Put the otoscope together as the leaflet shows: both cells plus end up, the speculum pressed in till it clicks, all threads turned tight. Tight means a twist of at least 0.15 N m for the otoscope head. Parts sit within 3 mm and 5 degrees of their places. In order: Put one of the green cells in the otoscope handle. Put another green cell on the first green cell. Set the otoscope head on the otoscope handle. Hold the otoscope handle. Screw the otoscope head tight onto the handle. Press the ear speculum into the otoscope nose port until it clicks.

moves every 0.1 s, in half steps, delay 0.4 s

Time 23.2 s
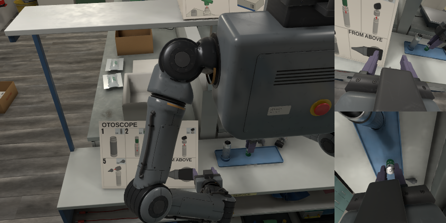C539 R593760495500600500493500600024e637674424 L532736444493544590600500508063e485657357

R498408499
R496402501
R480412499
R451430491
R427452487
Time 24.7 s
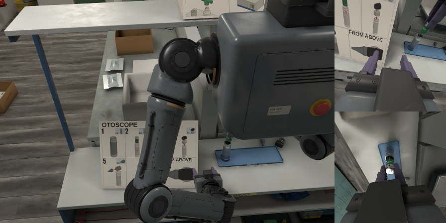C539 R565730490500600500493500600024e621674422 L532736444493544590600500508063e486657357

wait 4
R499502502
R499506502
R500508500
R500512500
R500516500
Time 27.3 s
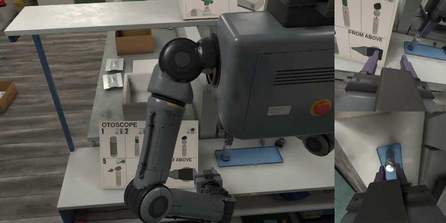C539 R565740490500600500493500600046e625674425 L532736444493544590600500508063e485657357

R518496501500498500500
R540490505
R571490513503490495503
R597494526508482492506
R609502535511474489500
R609510540512468485500
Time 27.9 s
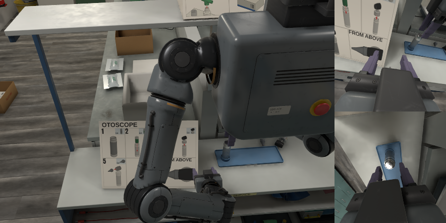C539 R569739490500600500492500600050e626675423 L532736444493544590600500508063e485657357

R607516543513466481500
R607518543511466480500
R607520543510466478500
R603524540510466478500e593458546
R601526539510468480500
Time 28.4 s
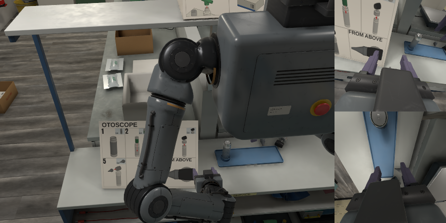C539 R597741500511599512467492594056e646673426 L532736443493544590600500508063e485657357

R598528537508468479500
R588526536505472481500
R575524530505478483500
R553528520504484486500
R534532511502490492500
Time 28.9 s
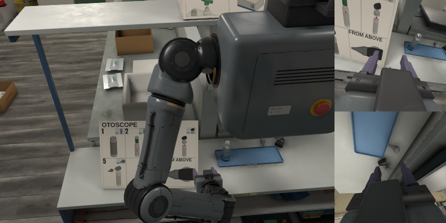C539 R628748512526592528435496576056e670661439 L532736444493544590600500508063e486657357

R515526506501496496500
R504516501
R498508499
hold
hold
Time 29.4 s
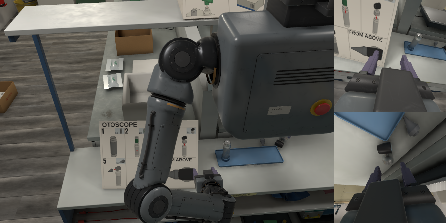C539 R639755516531589533427500568056e675655446 L532736444493544590600500508063e486657358

hold
R504508499
R509518498
R508526500
R505532503
R503532505
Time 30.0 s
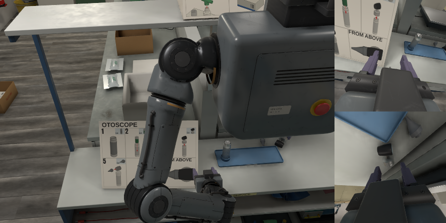C539 R640757516531589533427500569056e674655446 L532736444493544590600500508063e486657358

R503530503
R503522503
R501514502
hold
hold
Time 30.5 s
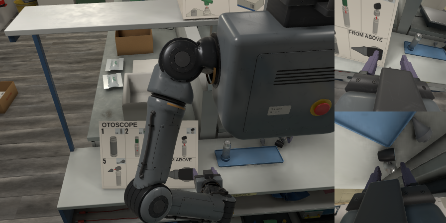C539 R641764517531589533427500569056e670657448 L532736444493544590600500508063e486657358

hold
R500500500500500500460
R500500500500500500460
R500500500500500500460
R500500500500500500460
R500500500500500500462
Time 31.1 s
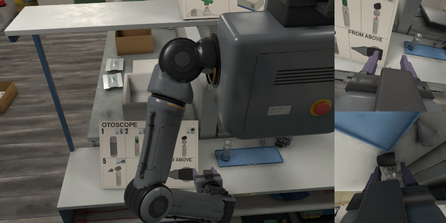C539 R641767517531589533427500568056e669657449 L532736444493544590600500508063e486657358

hold
R500490500
R500474500
R494452498503504505500
R483426493508508510500
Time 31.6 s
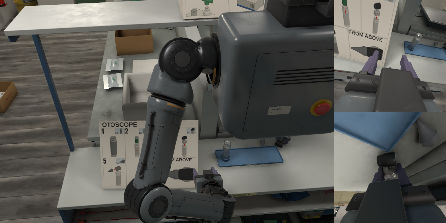C539 R641767517531589533427500568037e669657449 L532736444493544590600500508063e486657358

R464422486513518520500
R441438480520530534500
R422454473524538548500
R413462470525542554500
R413464470522542556500
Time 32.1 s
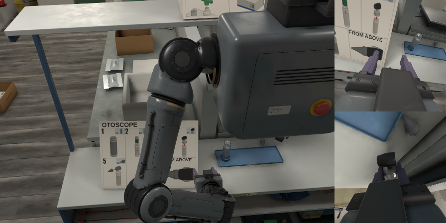C539 R636750515524590537435486575037e678654443 L532736444493544590600500508063e485657358

R411466470520542557500 L500500500
R411470470517540560500
R411474470515540562500
R413478470512538563500
R411482468508536564500
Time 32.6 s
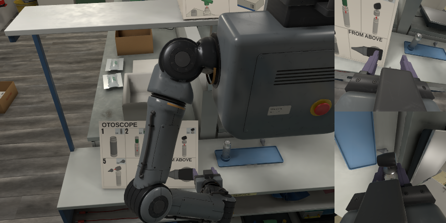C539 R614741508498586550481450585037e681656430 L532736444493544590600500508063e486657358

R415488469504534563500
R419492470502532563500
R425494472500526560500
R431496473500522556500
R438498477497518549500
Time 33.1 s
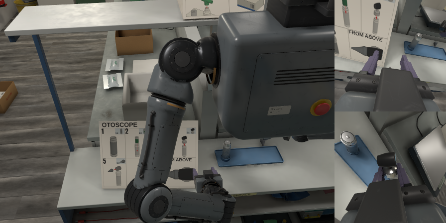C539 R588735498468570564548453574037e674662416 L532736443493544589600500508063e486657358

R446498479495516542500
R453498483496512538500
R460502485498508532500
R468508496498506524500
R474518505498504514500
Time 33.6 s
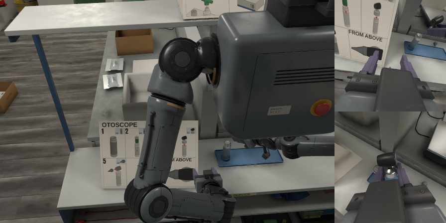C539 R571734493453553571576483563037e663667406 L532736443493544589600500508063e486657357

R483522510498502506500
R494518507
R499510502
hold
R500502500
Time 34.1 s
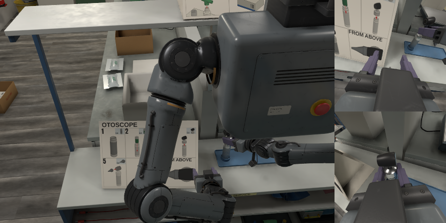C539 R563737492447545572581500559037e655670405 L532736443493544590600500508063e486657358

hold
hold
hold
R502504499499500502500
R502508499
R502508499
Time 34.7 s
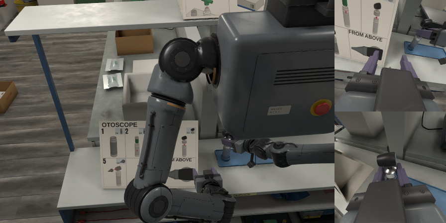C539 R563739492448545572581500559037e654670405 L532736443493544590600500508063e486657358

R500506500
R501504498
R501502496
R503500495
R503500495
R503502497
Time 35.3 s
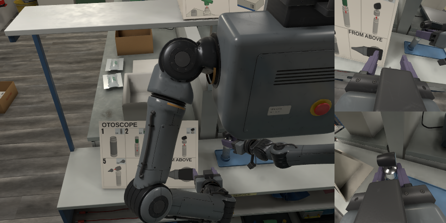C539 R563741492447545572581501559037e654671405 L532736443493544590600500508063e486657358

R502504499503500503500
R500504500507500506500
R499504502511500507500
R499502502514500510500
R498502501515500512500
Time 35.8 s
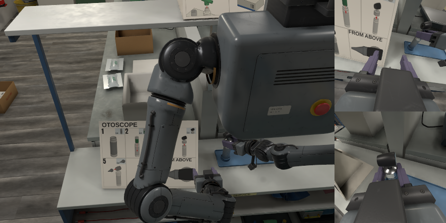C539 R564741491447544572581501559037e654670405 L532736443493544590600500508063e486657358

R498502499511500507500
hold
hold
hold
R500502500
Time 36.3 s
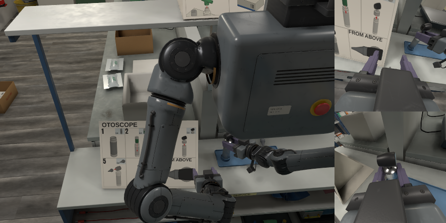C539 R564742491444531577581501559037e651671405 L532736443493544590600500508063e486657358

R500506500500500500529
hold
hold
hold
hold
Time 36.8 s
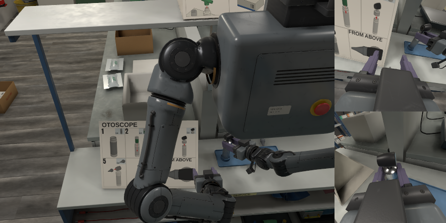C539 R564743491444531577581500559037e651671405 L532736443493544590600500508063e486657358

R499500502
hold
hold
hold
R500494500495500495500
